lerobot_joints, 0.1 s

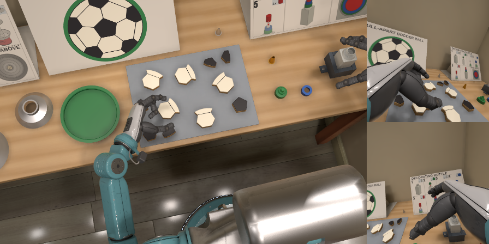R joints -3 41 29 137 65 -64 55, 437 -297 271, 36 72 -59, 92 -36 13, 96, tips 15 -12 123, 21 106 124, 4 106 125. L joints -2 20 6 118 73 -51 13, 449 168 132, 15 -86 -48, -98 -6 -20, 43, tips 15 -4 124, 15 -82 126, 6 -44 74. Torso joints 312. Base. Camera 106 194 1352, 24 -5 -97, -22 -98 0
{"right_j1.pos": -3.4, "right_j2.pos": 41.1, "right_j3.pos": 29.4, "right_j4.pos": 136.7, "right_j5.pos": 64.7, "right_j6.pos": -64.0, "right_j7.pos": 55.2, "right_grip.pos": 100, "right_thumb_x.pos": 15.0, "right_thumb_y.pos": -12.0, "right_thumb_z.pos": 123.1, "right_index_x.pos": 21.2, "right_index_y.pos": 105.6, "right_index_z.pos": 124.3, "right_middle_x.pos": 4.0, "right_middle_y.pos": 106.3, "right_middle_z.pos": 125.3, "left_j1.pos": -1.9, "left_j2.pos": 20.0, "left_j3.pos": 6.2, "left_j4.pos": 117.5, "left_j5.pos": 72.6, "left_j6.pos": -51.1, "left_j7.pos": 12.8, "left_grip.pos": 45, "left_thumb_x.pos": 15.4, "left_thumb_y.pos": -4.4, "left_thumb_z.pos": 124.4, "left_index_x.pos": 15.1, "left_index_y.pos": -82.3, "left_index_z.pos": 125.6, "left_middle_x.pos": 5.7, "left_middle_y.pos": -43.6, "left_middle_z.pos": 74.2, "t1.pos": 311.8, "forward.pos": 0.0, "left.pos": 0.0, "turn_left.pos": 0.0}

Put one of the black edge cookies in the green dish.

{"right_j1.pos": -3.3, "right_j2.pos": 41.2, "right_j3.pos": 29.5, "right_j4.pos": 136.7, "right_j5.pos": 64.8, "right_j6.pos": -64.1, "right_j7.pos": 55.2, "right_grip.pos": 100, "right_thumb_x.pos": 15.0, "right_thumb_y.pos": -12.0, "right_thumb_z.pos": 123.1, "right_index_x.pos": 21.2, "right_index_y.pos": 105.6, "right_index_z.pos": 124.3, "right_middle_x.pos": 4.0, "right_middle_y.pos": 106.3, "right_middle_z.pos": 125.3, "left_j1.pos": 5.8, "left_j2.pos": 15.9, "left_j3.pos": -1.2, "left_j4.pos": 111.2, "left_j5.pos": 63.8, "left_j6.pos": -51.5, "left_j7.pos": 16.4, "left_grip.pos": 39, "left_thumb_x.pos": 15.4, "left_thumb_y.pos": -7.4, "left_thumb_z.pos": 124.3, "left_index_x.pos": 15.1, "left_index_y.pos": -78.3, "left_index_z.pos": 124.6, "left_middle_x.pos": 5.7, "left_middle_y.pos": -43.5, "left_middle_z.pos": 74.1, "t1.pos": 311.0, "forward.pos": -0.2, "left.pos": 0.3, "turn_left.pos": 0.0}
